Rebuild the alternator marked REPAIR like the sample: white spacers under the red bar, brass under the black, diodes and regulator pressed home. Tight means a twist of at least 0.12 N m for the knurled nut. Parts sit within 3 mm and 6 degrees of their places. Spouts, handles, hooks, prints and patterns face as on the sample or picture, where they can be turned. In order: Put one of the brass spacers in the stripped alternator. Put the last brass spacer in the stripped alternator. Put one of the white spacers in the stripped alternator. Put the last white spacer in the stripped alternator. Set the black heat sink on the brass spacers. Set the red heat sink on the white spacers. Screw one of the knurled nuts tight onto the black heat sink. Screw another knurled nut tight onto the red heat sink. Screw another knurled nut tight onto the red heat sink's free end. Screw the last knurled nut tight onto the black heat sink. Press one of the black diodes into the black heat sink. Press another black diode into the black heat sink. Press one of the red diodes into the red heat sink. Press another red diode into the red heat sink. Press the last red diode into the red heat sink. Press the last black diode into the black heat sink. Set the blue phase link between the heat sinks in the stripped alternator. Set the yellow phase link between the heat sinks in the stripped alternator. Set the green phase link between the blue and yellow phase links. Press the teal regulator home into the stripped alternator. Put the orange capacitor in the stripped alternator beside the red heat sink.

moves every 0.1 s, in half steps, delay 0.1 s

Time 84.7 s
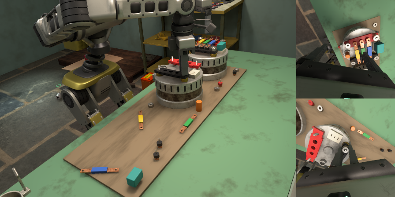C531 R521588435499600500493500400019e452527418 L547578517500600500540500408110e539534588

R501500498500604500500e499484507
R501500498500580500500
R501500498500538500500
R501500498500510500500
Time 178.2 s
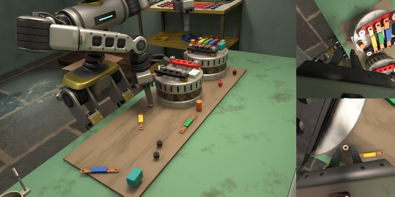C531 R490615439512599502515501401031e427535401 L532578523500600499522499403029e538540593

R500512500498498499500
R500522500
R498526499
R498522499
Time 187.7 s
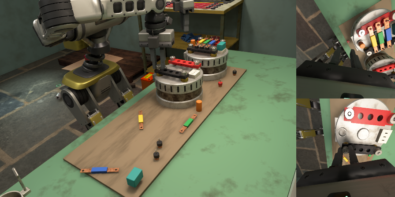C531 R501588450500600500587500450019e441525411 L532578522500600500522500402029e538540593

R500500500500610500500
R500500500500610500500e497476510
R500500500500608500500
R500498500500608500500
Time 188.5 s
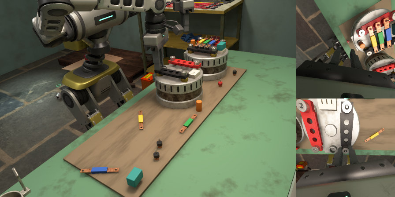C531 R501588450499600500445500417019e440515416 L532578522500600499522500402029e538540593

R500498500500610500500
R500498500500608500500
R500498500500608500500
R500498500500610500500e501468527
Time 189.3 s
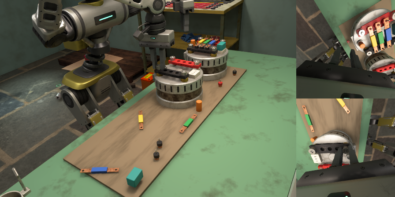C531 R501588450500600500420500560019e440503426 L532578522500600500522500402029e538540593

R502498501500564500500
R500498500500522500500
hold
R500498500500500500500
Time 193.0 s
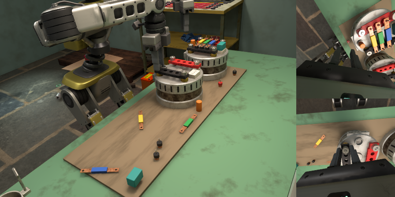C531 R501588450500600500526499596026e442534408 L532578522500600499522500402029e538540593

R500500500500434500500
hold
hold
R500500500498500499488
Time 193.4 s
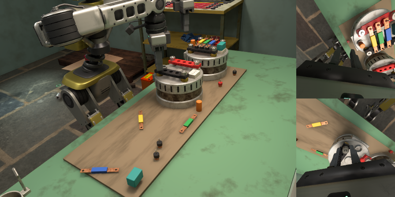C531 R501588450500600501487499599026e442535408 L532578522500600499522500402029e538540593

hold
hold
hold
R500500500500500500493
R500500500500500500504
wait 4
R500500500500546500500
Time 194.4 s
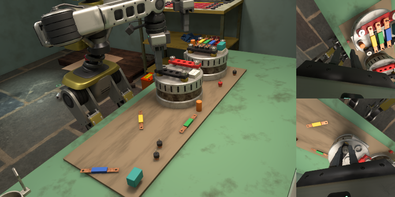C531 R501588450501600500487500599018e442535408 L532578522500600500522500402029e538540593

R500500500500592500500
R500500500500610500500e499482504
R500500500502610501500
R500500500502610501500
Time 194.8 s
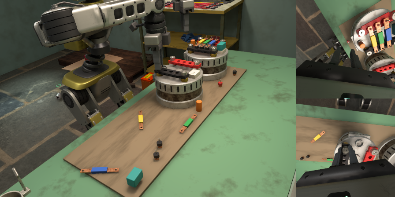C531 R501588450501600500549500587018e442532408 L532578522500600499522500402029e538540593

R500500500500610500500
R500500500500610500500e498478506
R500500500500612500500
R500500500500612500500
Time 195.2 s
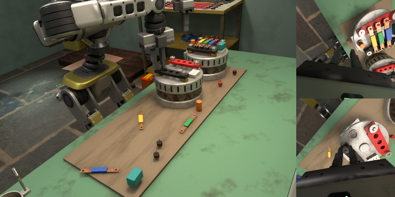C531 R501588450500600500599500513018e441528410 L532578522500600500522500402029e538540593

R500500500500610500500
R500500500500610500500e498478509
R500500500500610500500
R500498500500610500500
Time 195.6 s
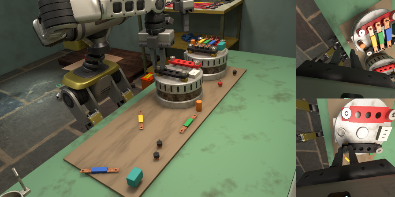C531 R501588450500600499583500444018e441524411 L532578522500600500522500402029e538540593

R500498500500612500500
R500498500500612500500e498476512
R500498500500610500500
R500498500500610500500
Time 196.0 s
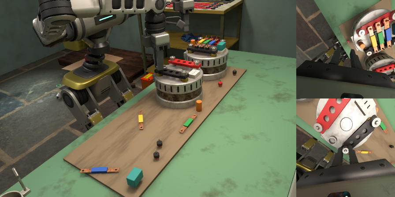C531 R501588450499600500505500400018e441520413 L532578522500600499522500402029e538540593

R500498500500610500500
R500498500501610498500e497472516
R500498500501610498500
R500498500500612500500
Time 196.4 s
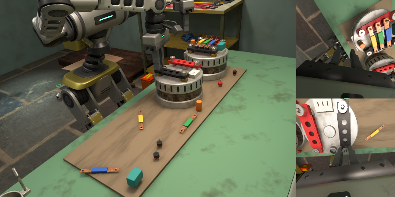C531 R501588450499600500438500422018e440514416 L532578522500600499522500402029e538540593

R500498500500612500500
R500498500500610500500
R500498500500610500500e500468526
R500498500500610500500
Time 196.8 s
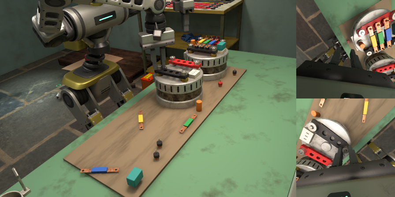C531 R501588450500600500400500493018e440509420 L532578522500600500522500402029e538540593

R500498500500610500500
R500498500500610500500
R500498500500602500500
R500498500500564500500
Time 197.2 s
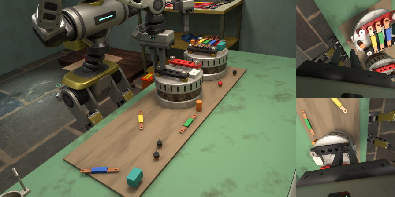C531 R501588450500600501427500568018e440502427 L532578522500600500522500402029e538540593

R500498500500524500500
hold
hold
hold
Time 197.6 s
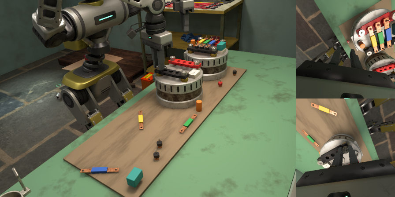C531 R501588450500600500441500581018e440502427 L532578522500600500522500402029e538540593

hold
hold
R500496500
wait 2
R500496500500500500510
R500496500500500500508
hold
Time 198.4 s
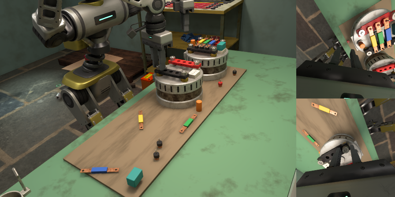C531 R501588450500600500441500581026e440501427 L532578522500600499522500402029e538540593

hold
R500500500500476500500
R499500502500436500500
R499502502500408500500
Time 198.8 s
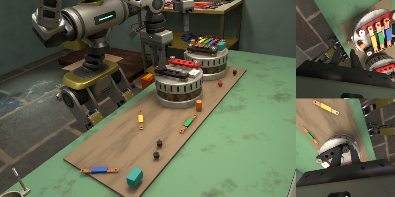C531 R501588450500600501419500559026e440503425 L532578522500600499522500402029e538540593

R500502500500398500500
R500500500500396500500
R500500500500396500500
R500500500500396500500
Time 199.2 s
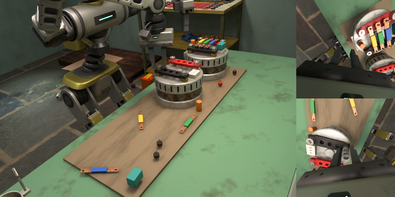C531 R501588450500600501400500495026e440510419 L532578522500600499522500402029e538540593

R500500500500396500500e501522486
R500500500498396499500
R500500500498396499500
R500500500500396500500
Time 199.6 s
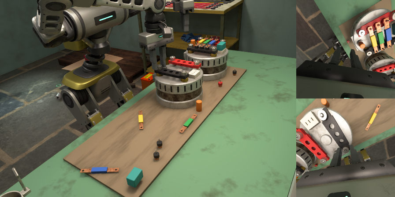C531 R501588450500600500433500426026e440515416 L532578522500600499522500402029e538540593

R500500500500396500500
R500500500500396500500
R500500500500396500500e502516491
R501500498500396500500
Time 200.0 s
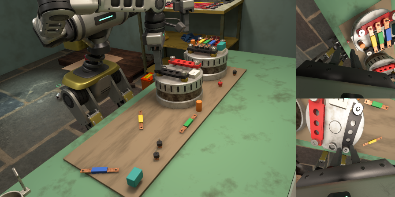C531 R501588450500600500514500401026e440520413 L532578522500600499522500402029e538540593

R500500500500396500500
R500502500500396500500
R500500500500396500500
R500500500500396500500e502514494
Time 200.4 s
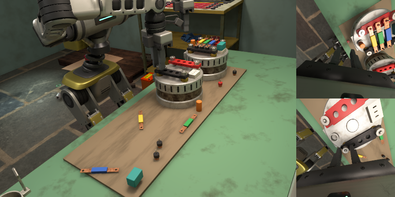C531 R501588450500600500579500439026e441525411 L532578522500600500522500402029e538540593

R500500500500396500500
R500500500500396500500
R500500500500396500500
R500500500498396499500
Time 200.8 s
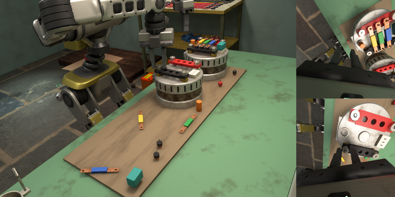C531 R501588450500600500600500502026e441529410 L532578522500600500522500402029e538540593

R500500500500396500500e498510496
R500500500500396500500
R500500500500396500500
R500502500500396500500
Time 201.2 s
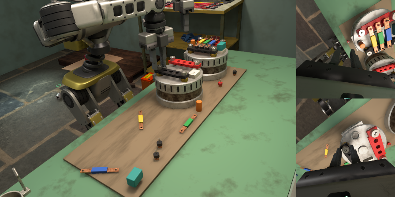C531 R501588450501600500569500572026e442532409 L532578522500600499522500402029e538540593

R500500500500396500500
R500500500500396500500e501508498
R500500500500396500500
R500500500498418499500
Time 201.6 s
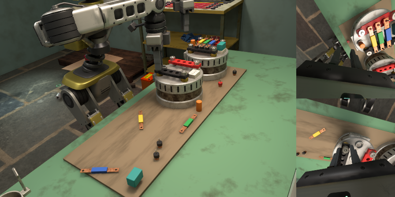C531 R501588450500600501499499600026e442535408 L532578522500600499522500402029e538540593

R500500500498460499500
hold
hold
R500500500500500500487
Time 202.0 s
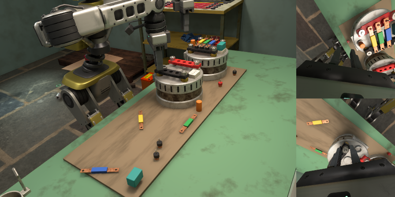C531 R501588450501600500481500598026e442535408 L532578522500600499522500402029e538540593

hold
hold
hold
hold
R500500500500500500493
R500500500500500500504
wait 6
R500502500
hold
hold
R500502500500544500500
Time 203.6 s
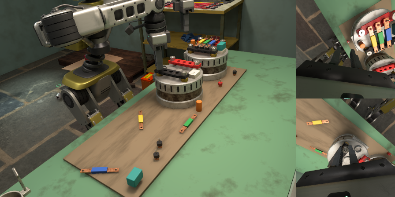C531 R501588450501600500485500599019e442535408 L532578522500600499522500402029e538540593

R500502500502588501500
R500502500502602501500e499484504
R500502500500604500500
R500502500500604500500
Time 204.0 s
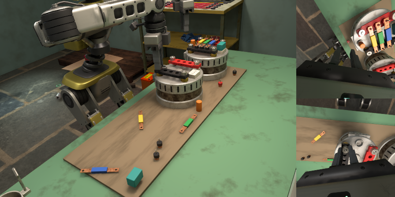C531 R501588450501600500558500582019e442532408 L532578522500600499522500402029e538540593

R500502500500604500500
R500502500500604500500
R500502500500604500500e499484504
R500502500501604498500
